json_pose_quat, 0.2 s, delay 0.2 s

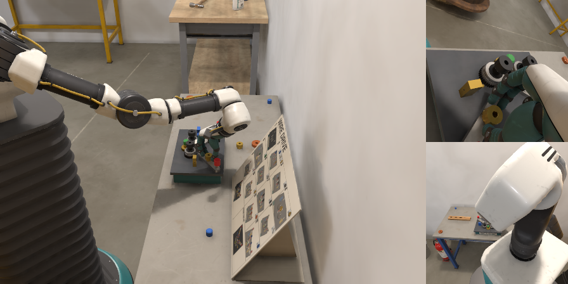R 509 -347 887, -2 3 -100, -1 100 3, 27, tips 15 26 124, 24 67 125, 6 68 125, -10 40 66, -22 39 59. Base. Camera -205 -1175 1696, 55 62 -57, 75 -67 0
{"arm": {"position": [0.509, -0.347, 0.887], "rotation": [0.009, 0.007, -1.000, -0.015], "gripper": 0.027, "thumb": [0.015, 0.026, 0.124], "index": [0.024, 0.067, 0.125], "middle": [0.006, 0.068, 0.125], "ring": [-0.010, 0.040, 0.066], "little": [-0.022, 0.039, 0.059]}, "base": [0.000, 0.000, 0.000]}

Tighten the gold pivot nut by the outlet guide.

{"arm": {"position": [0.509, -0.348, 0.886], "rotation": [0.005, -0.102, -0.995, -0.013], "gripper": 0.016, "thumb": [0.016, 0.034, 0.122], "index": [0.023, 0.062, 0.124], "middle": [0.006, 0.062, 0.124], "ring": [-0.010, 0.041, 0.065], "little": [-0.021, 0.040, 0.058]}}
